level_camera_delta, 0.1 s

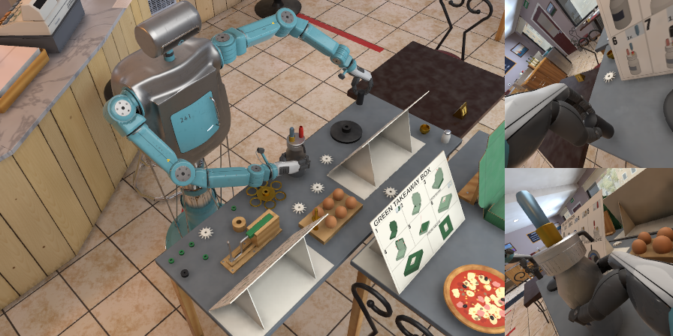R 74 1400 1346, 33 35 88, 94 -1 -35, 72, tips 15 3 124, 21 89 125, 4 91 125. L 390 1390 1719, 0 100 0, -100 0 0, 24, tips 15 -26 124, 21 -66 125, 4 -65 125. Base. Camera 1486, -5 73 68, 100 7 0

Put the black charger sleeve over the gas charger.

R500500500500500500485t501533497i499478498m500488499 L486450484500494501485t502479494i499515495m500507497
